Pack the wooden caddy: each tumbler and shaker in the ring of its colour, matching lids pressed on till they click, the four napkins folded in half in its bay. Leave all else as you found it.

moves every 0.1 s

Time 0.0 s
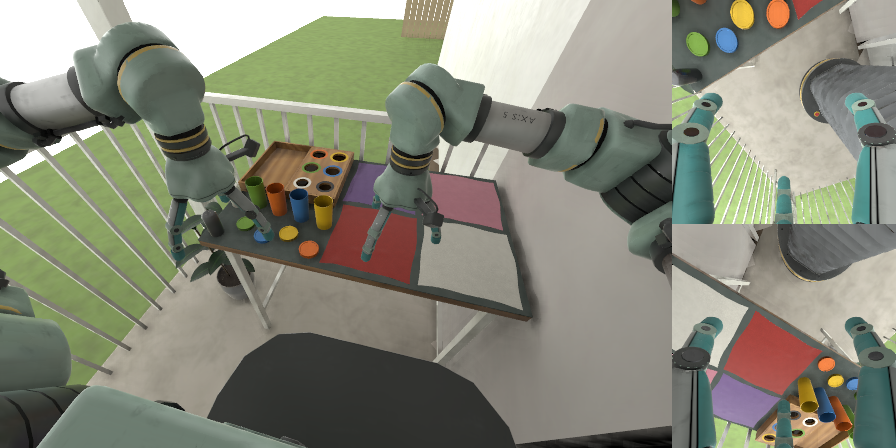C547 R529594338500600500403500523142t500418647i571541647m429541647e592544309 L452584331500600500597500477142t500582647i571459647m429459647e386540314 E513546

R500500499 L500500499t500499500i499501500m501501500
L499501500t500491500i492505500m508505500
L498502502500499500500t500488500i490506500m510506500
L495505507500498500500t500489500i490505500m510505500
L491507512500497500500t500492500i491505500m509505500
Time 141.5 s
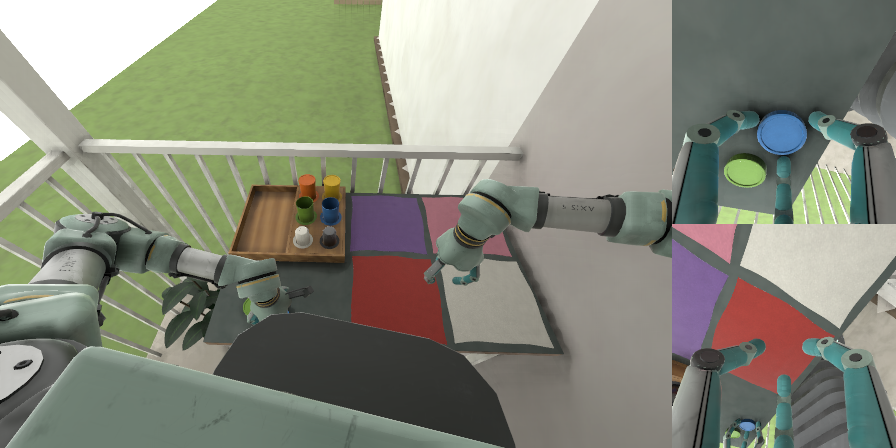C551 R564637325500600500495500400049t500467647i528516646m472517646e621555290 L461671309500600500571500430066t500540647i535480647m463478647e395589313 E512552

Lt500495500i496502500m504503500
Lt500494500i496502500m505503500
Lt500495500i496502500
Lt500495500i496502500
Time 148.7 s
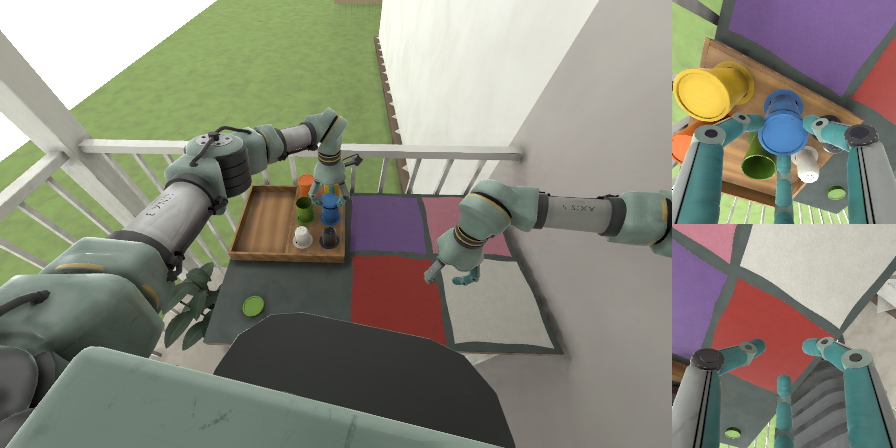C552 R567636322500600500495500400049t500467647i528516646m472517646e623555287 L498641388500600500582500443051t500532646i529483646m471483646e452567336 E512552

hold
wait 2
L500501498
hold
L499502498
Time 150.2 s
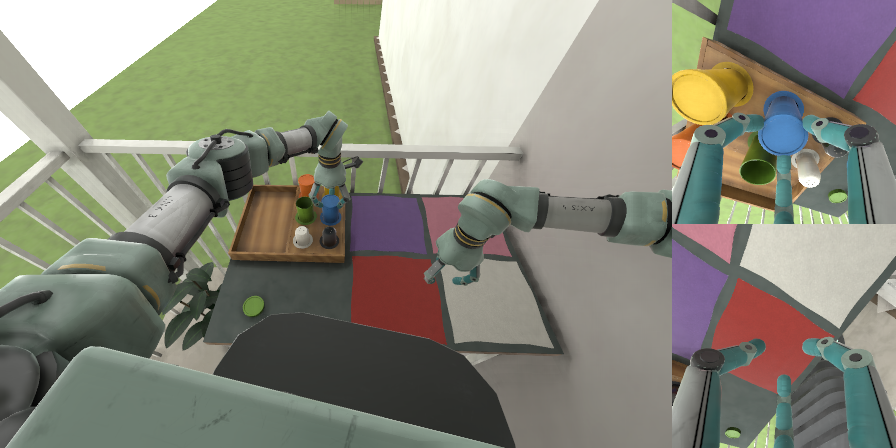C551 R564637325500600500495500400049t500467647i528516646m472517646e620555290 L496643391500600500582500443051t500532646i529483646m470483646e451569339 E512552

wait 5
Lt500489497i484509494m515508495
Lt500482494i476514489m524513490
L499500498t500478491i471517485m529516486
L499501498
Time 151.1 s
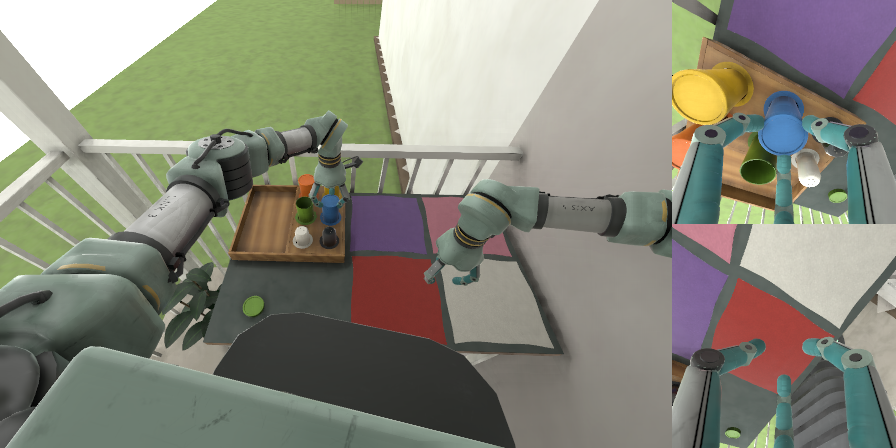C551 R564637325500600500495500400049t500467647i528516646m472517646e620555289 L495643391500600500582500443050t500532646i529483646m471483646e450569339 E512552

hold
L499502499i470517485m529515486
L499503499
hold
L499504499
L499505499
hold
L499506499
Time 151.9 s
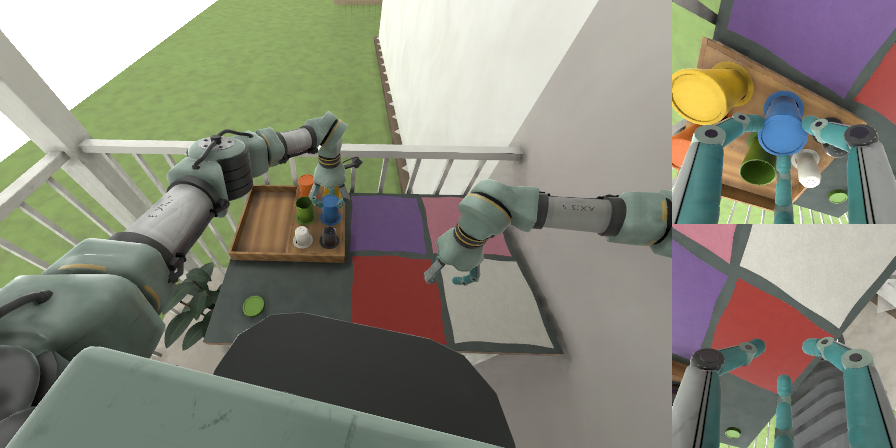C551 R564637325500600500495500400049t500467647i528516646m472517646e620555290 L495643391500600500582500443050t500531645i529483646m471483646e451569339 E512552

hold
L499507498
L499508498
hold
L499508499
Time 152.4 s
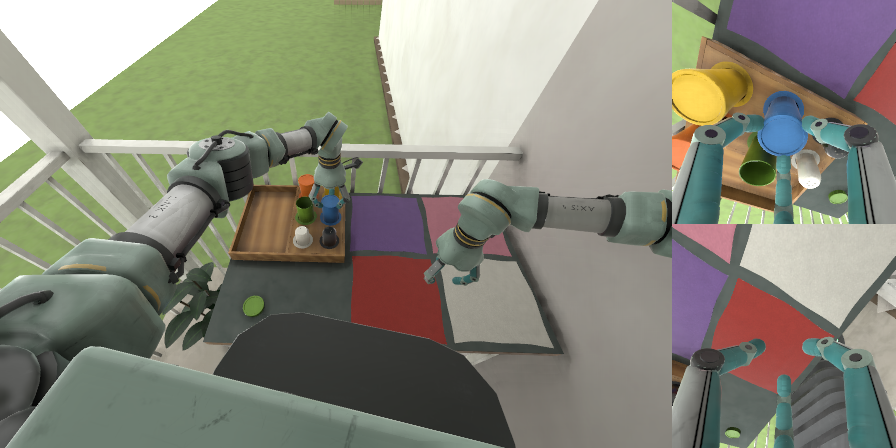C551 R564637325500600500495500400049t500467647i528516646m472517646e620555290 L495644391500600501582500443050t500531645i529483646m471483646e451569339 E512552

L499509499
hold
hold
hold
L499507498
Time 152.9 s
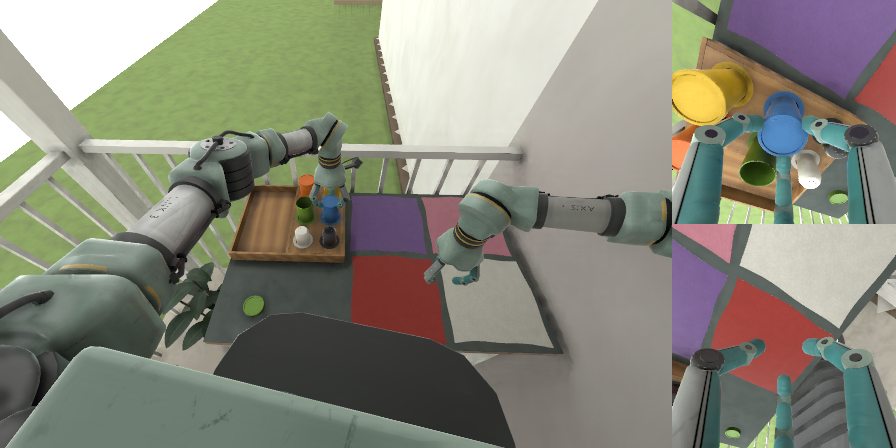C551 R564637325500600500495500400049t500467647i528516646m472517646e620555290 L496644392500600501582500443050t500531645i529483646m471483646e451570339 E512552

L499505498
L499503499
L499501499
L499499499
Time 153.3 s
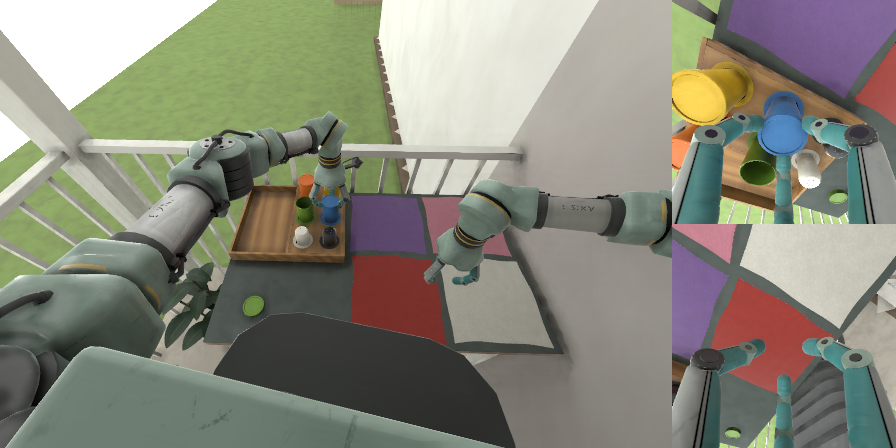C551 R564637325500600500495500400049t500467647i528516646m472517646e620555290 L495644391500600500582500443049t500531645i529483646m471483646e451569339 E512552

L499497498
L499495499
L499494499
hold
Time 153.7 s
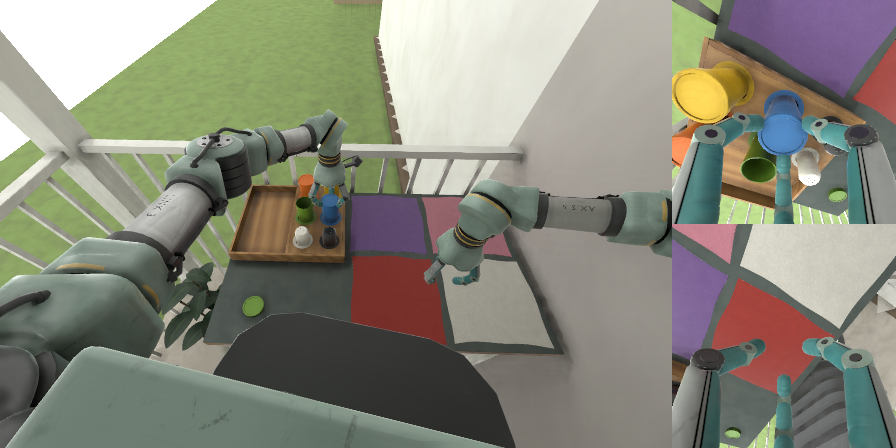C552 R567636322500600500495500400049t500467647i528516646m472517646e623555287 L498642388500600500582500443049t500531645i529483646m471483646e452568336 E512552

hold
hold
L500499499
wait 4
L499501499
L499502499
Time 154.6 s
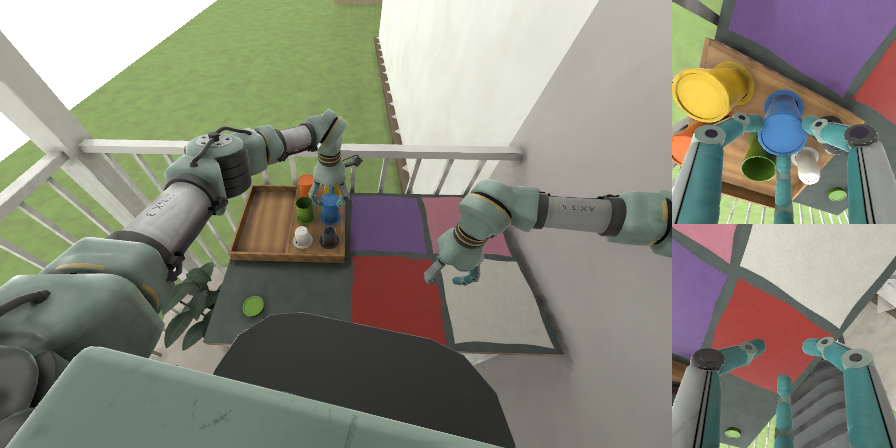C552 R567636322500600500495500400049t500467647i528516646m472517646e623555287 L498641389500600500582500443049t500531645i529483646m471483646e452567336 E512552

L499503498
L500503498
L500503498
L499503499
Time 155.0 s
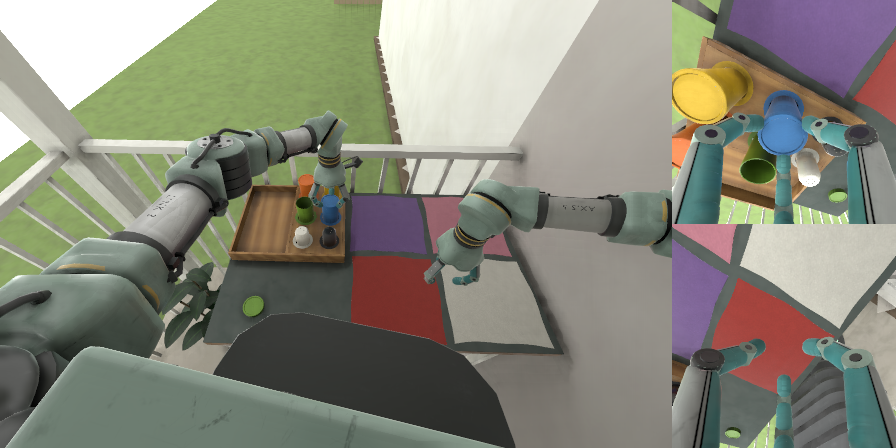C552 R567636322500600500495500400049t500467647i528516646m472517646e623555287 L498642388500600500582500443049t500531645i529483646m471483646e453568336 E512552

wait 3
Lt500489497i484509494m516508495
Lt500500499i499500500m501500500
Lt500501500i501499500m499499500
Lt500502500i502499500m498499500
Lt500503500i503499500m497499500
Lt500509500i507496500m493496500
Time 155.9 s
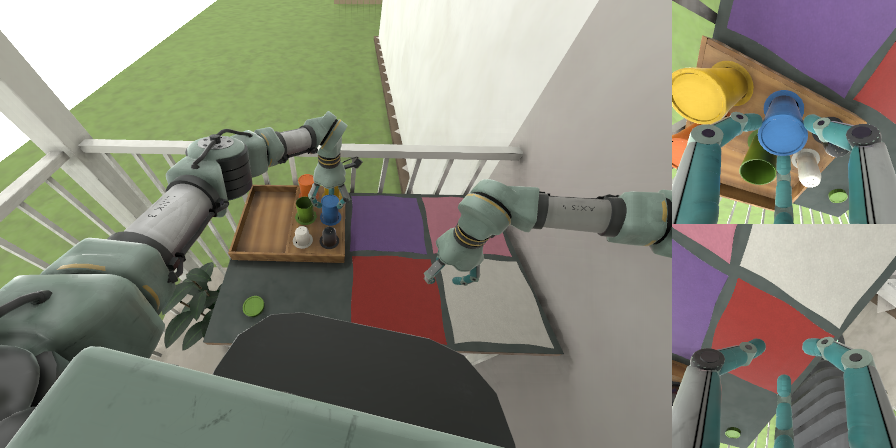C551 R564637325500600500495500400049t500467647i528516646m472517646e620555289 L495643391500600500582500443056t500534646i531482646m468481646e450569339 E512552

Lt500510500m493496500
Lt500507501m495497500
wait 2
L500500499
hold
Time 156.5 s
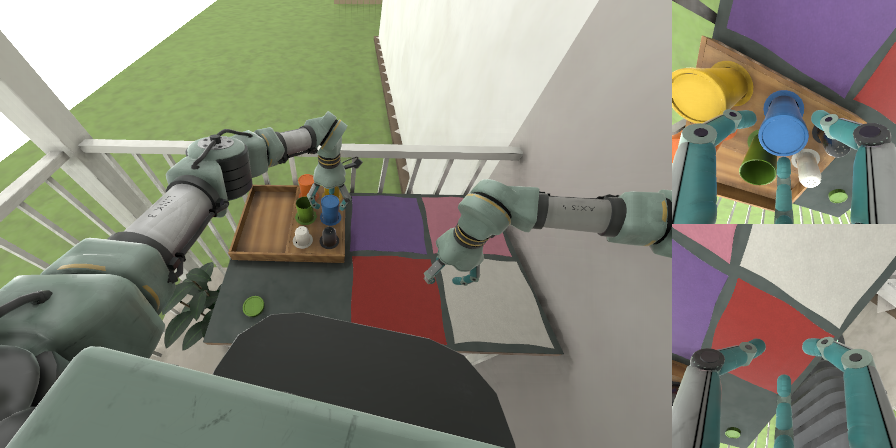C551 R564637325500600500495500400049t500467647i528516646m472517646e620555289 L495644391500600500582500443071t500544647i538478646m462478646e450569339 E512552

hold
hold
L499496498t500501500i501499500m499500500
L499492498
L498483496
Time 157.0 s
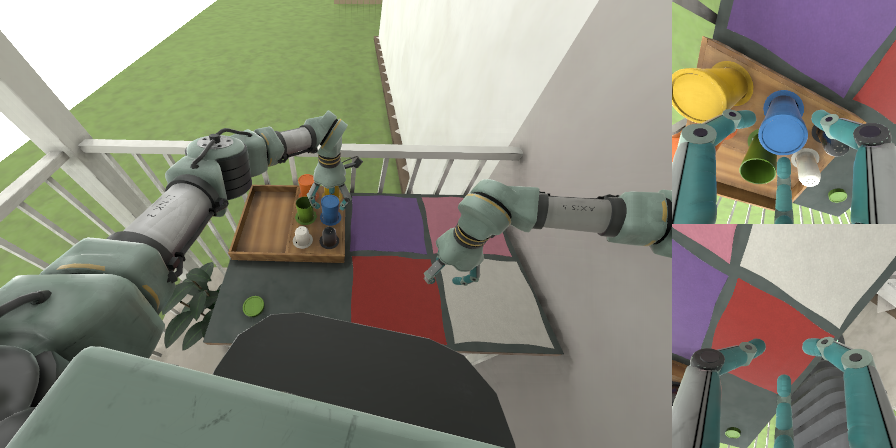C552 R567636322500600500495500400049t500467647i528516646m472517646e623555287 L498642388500600500582500443072t500544647i538478646m462478646e452568336 E512552

L496478492500499500500t500501500
L489481483500496500500
L480489472500492500500
L473496462499489500500
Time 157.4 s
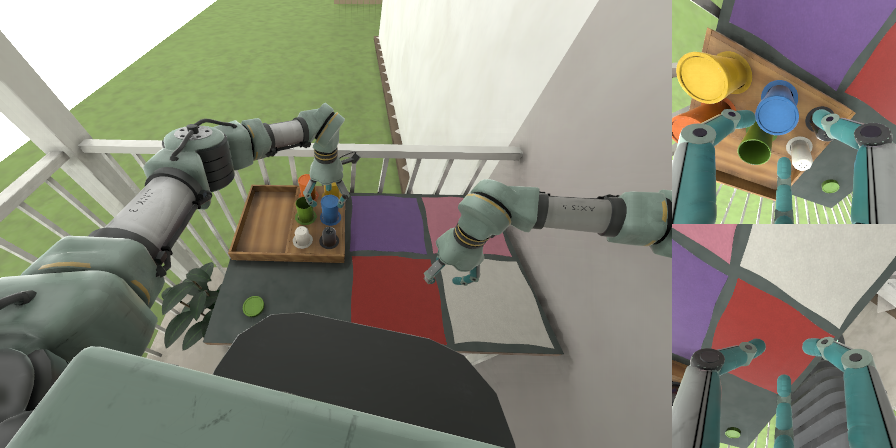C552 R567636322500600500495500400049t500467647i528516646m472517646e623555287 L494636384500600501584501446073t500545647i538477646m462478646e443564337 E512552

L469499458499488500500
L468502456499488500500
L468503455500488500500e451508486
L469503455500488500500
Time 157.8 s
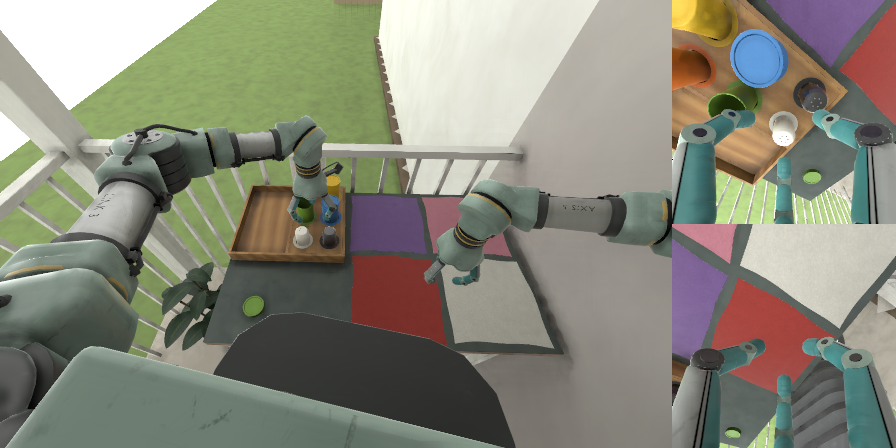C551 R564637325500600500495500400049t500467647i528516646m472517646e621555289 L482637372500600500591500459073t500545647i538477646m462478646e422566336 E512552

L469502455499488500500
L468503455499488500500
L468505456499488500500
L469509456499488500500
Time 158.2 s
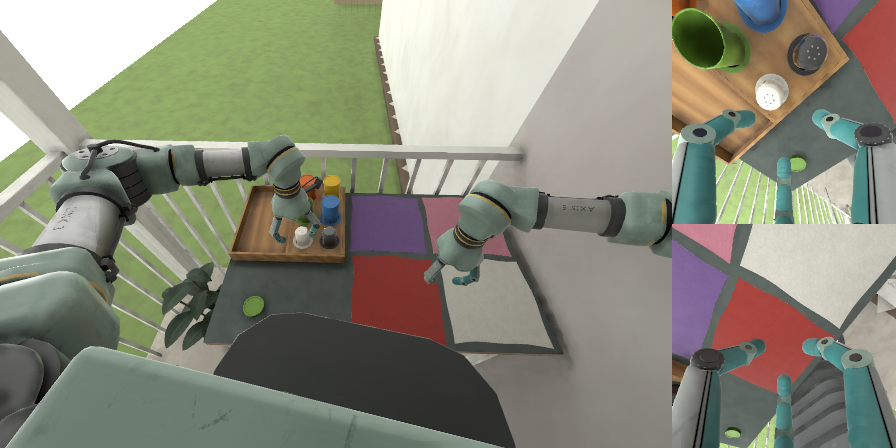C552 R565639321500600500496500400049t500467647i528516646m472517646e622557287 L471640352500600500596500473073t500545647i538477646m462478646e407570324 E512552

L469513457499488500500
L470517458500488500500
L470521459500489500500
L472525460500490500500
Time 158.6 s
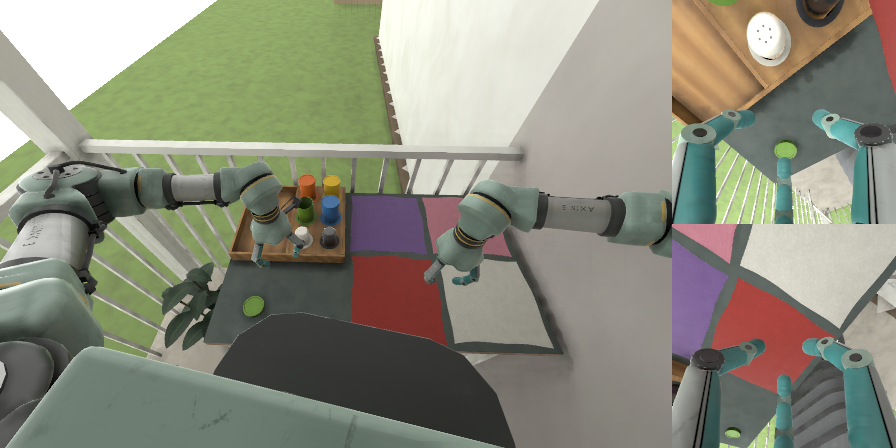C552 R565639321500600500496500400049t500467647i528516646m472517646e622557287 L461645338500600500599500487073t500545647i538477646m462478646e395573316 E512552

L473527461499490500500
L473528462499490500500
L473528463500489500500
L474528464500489501500
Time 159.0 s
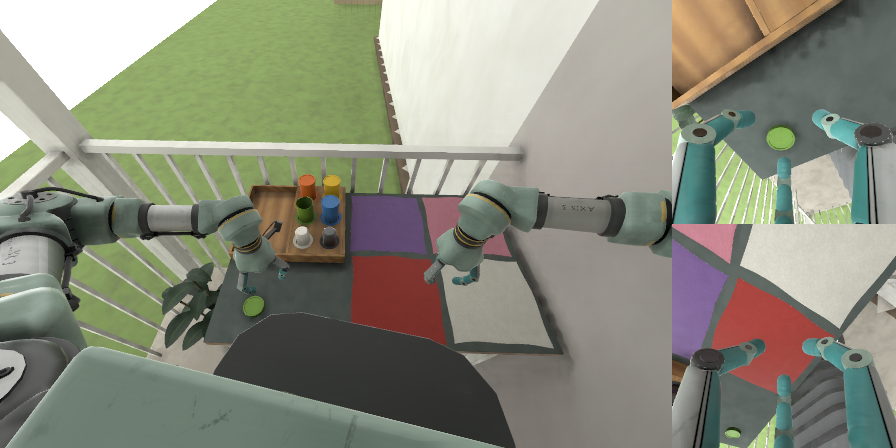C552 R565639321500600500496500400049t500467647i528516646m472517646e622557287 L453653326500600500600500498073t500545647i538477646m462478646e386578306 E512552

L476527466500490501500
L481526472500493500500
L487524479500496500500
L493519487500498500500
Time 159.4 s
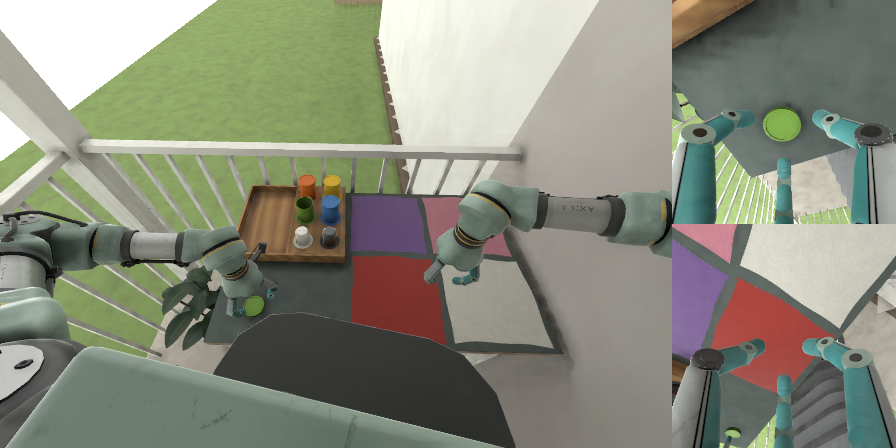C552 R565639321500600500496500400049t500467647i528516646m472517646e622557287 L445664315500600500600500509073t500545647i538477646m462478646e381581298 E512552

L497514492
hold
hold
hold
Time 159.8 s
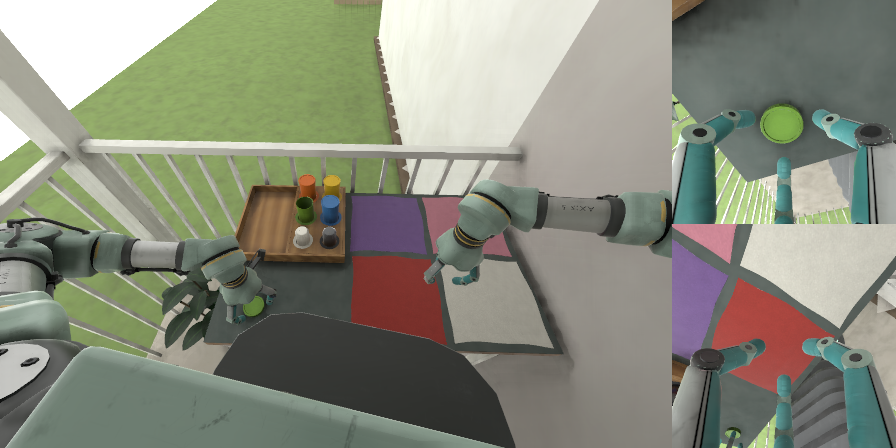C552 R565639321500600500496500400049t500467647i528516646m472517646e622557287 L444667313500600500599500510073t500545647i538477646m462478646e381583297 E512552

hold
L500501499
L500502500
L500503500
L500504499
L500505499
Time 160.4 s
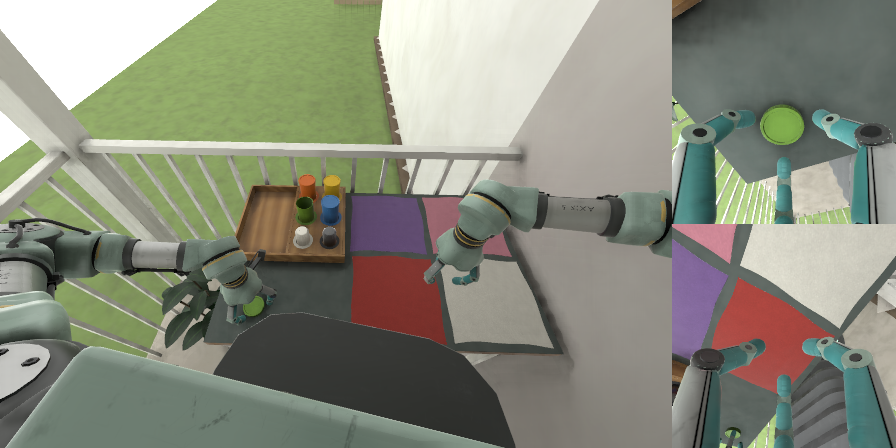C552 R565639321500600500496500400049t500467647i528516646m472517646e622557287 L444668313500600500599500510073t500545647i538477646m462478646e381583297 E512552

L499505499
L499505500
L500505499501500499500
L500506499
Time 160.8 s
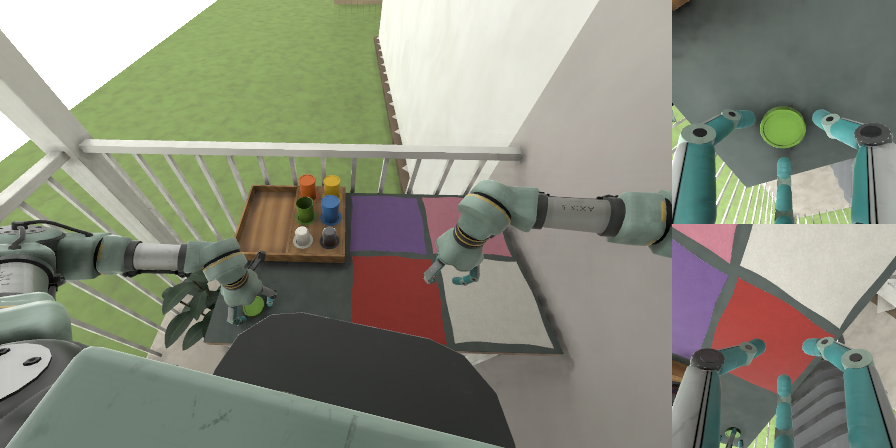C552 R565639321500600500496500400049t500467647i528516646m472517646e622557287 L444670313500600500599500510073t500545647i538477646m462478646e381584297 E512552

L500506499
L500506500
L500505500
L500505499
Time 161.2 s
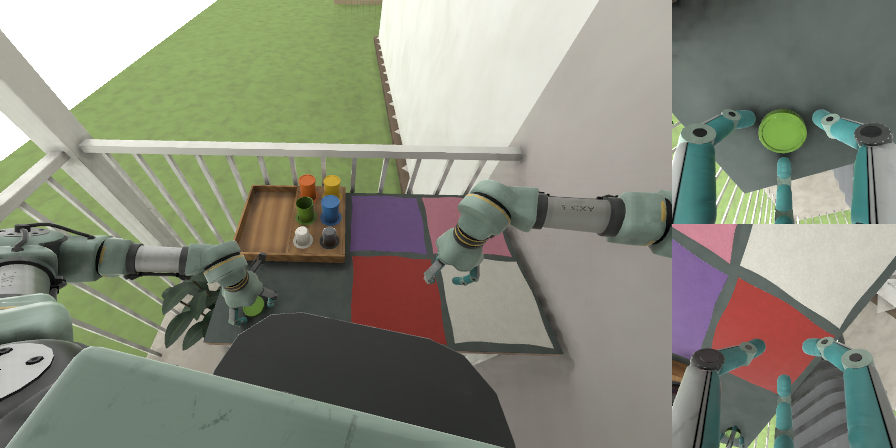C552 R565639321500600500496500400049t500467647i528516646m472517646e622557287 L444672313500600500599500510073t500545647i538477646m462478646e381585297 E512552

L500505499
L500505499
L500500499
Li501500501m499499501
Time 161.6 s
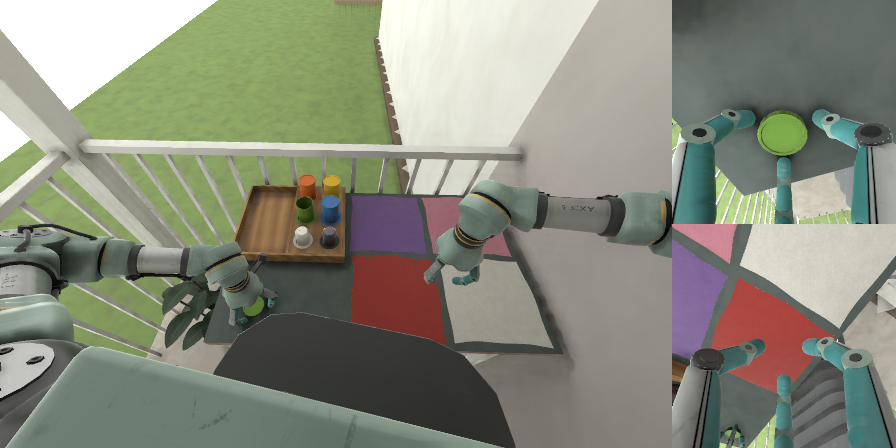C552 R565639322500600500496500400049t500467647i528516646m472517646e622557287 L444673313500600500599500510073t500545647i538477646m462478646e381585297 E512552

hold
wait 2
Li501501500
Lt500498500i499502500m501501500
Lt500495500i496503500m504502500
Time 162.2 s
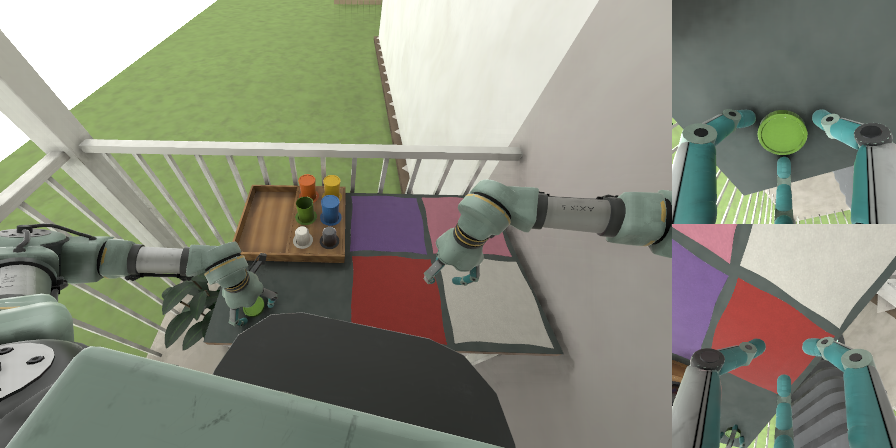C552 R565639321500600500496500400049t500467647i528516646m472517646e622557287 L444673313500600500599500510073t500545647i539478647m462478647e381585297 E512552

hold
Lt500495500m504502500
Lt500495500i495502500m504502500
Lt500495500i495503500m504503500
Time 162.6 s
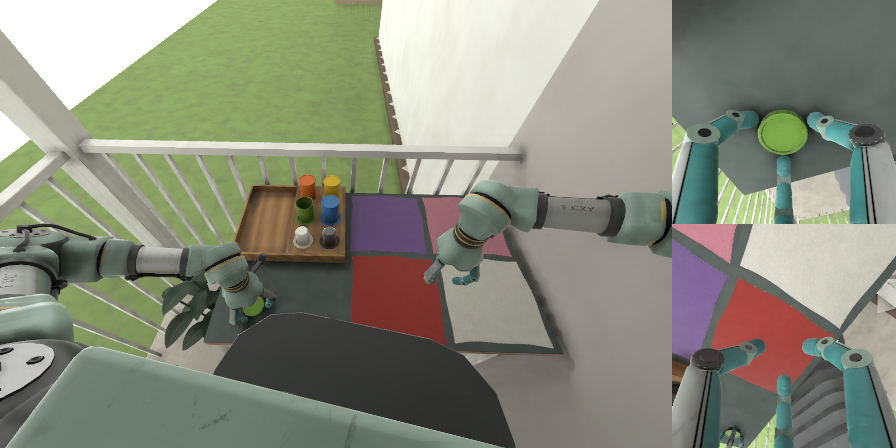C552 R565639321500600500496500400049t500467647i528516646m472517646e622557287 L443673313500600500599500510063t500538647i535480647m465480647e381585297 E512552

Lt500495500m504503500
Lt500495500i495503500m505503500
Lt500495500i495503500
Lt500495500i495503500m505502500
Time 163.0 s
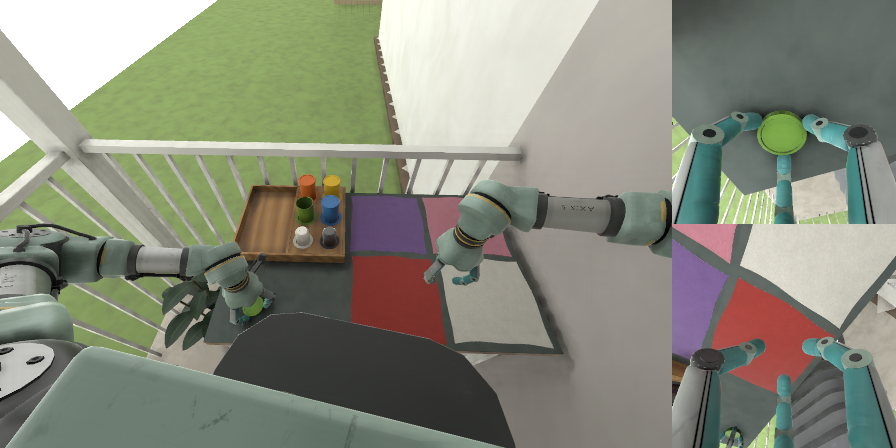C552 R565639321500600500496500400049t500467647i528516646m472517646e622557287 L443672313500600500599500510054t500532647i531481647m469482647e381585297 E512552

Lt500499500i498501500m505502500
Lt500497499i495503499m504502499
Lt500493498i490506497m509506497
L500500499t500488496i484509494m514509495
L500500499i484509494m514508495
L500500499i485509495
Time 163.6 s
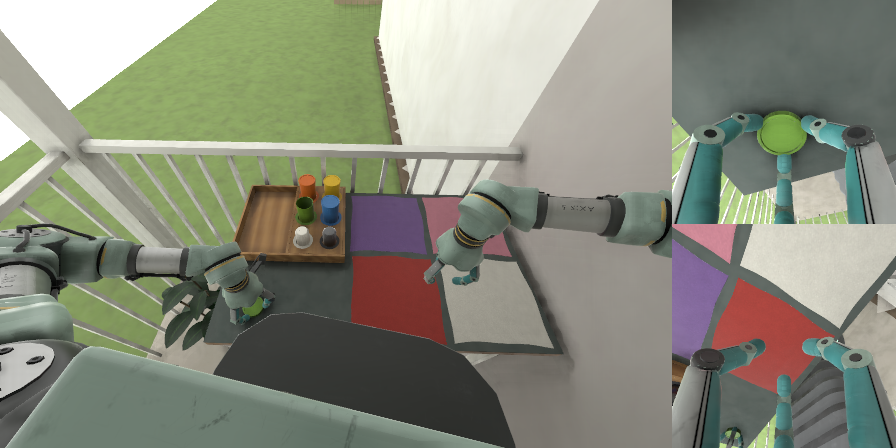C552 R565639321500600500496500400049t500467647i528516646m472517646e622557287 L444673313500600500599500510051t500531646i530482646m470483646e381585296 E512552

L500501499i486509495
hold
hold
L500499500
L500498500
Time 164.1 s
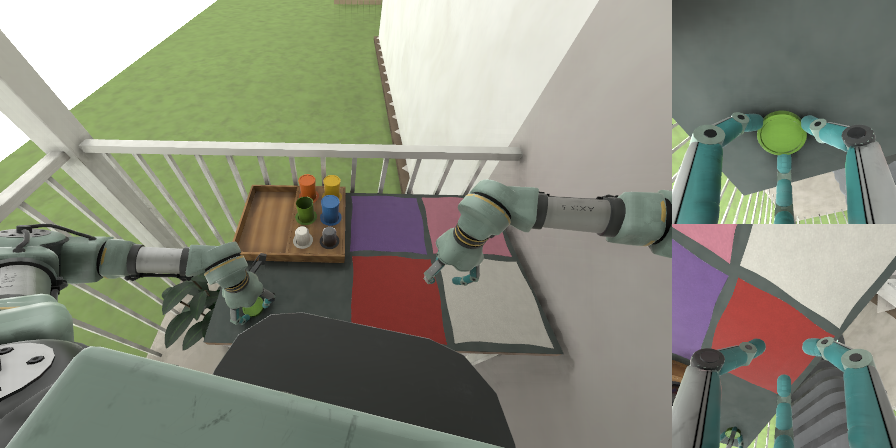C552 R565639321500600500496500400049t500467647i528516646m472517646e622557287 L444673313500600500599500510050t500531646i530482646m470483646e381585296 E512552

L500496500
L500494501500501501500
L500492501
L501491501
